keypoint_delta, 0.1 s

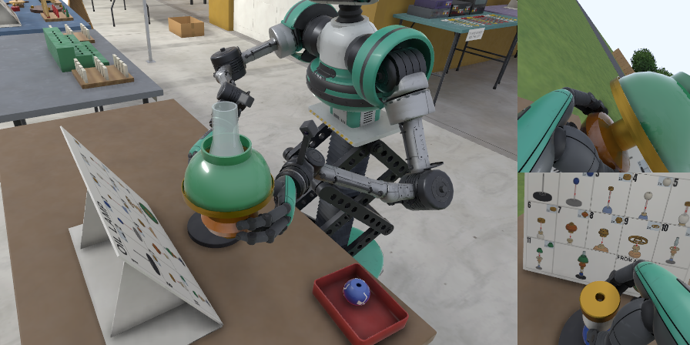R -77 490 689, 27 84 -47, -87 0 -50, 35, tips 13 19 124, 24 68 126, 6 69 125, -11 43 56, -22 42 51. L -19 374 458, -92 -5 -39, -39 -4 92, 80, tips 13 3 125, 23 -91 126, 5 -93 125, -8 -30 78, -22 -42 51. Base. Camera 618, 3 55 84, 100 -5 0

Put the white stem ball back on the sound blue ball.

R501516501486499491512499506t503523495i498488497m500489496r500500500l501499500 L501499501505499487494498514t506453497i499521499m501524497r500499502l500500500 B500500500
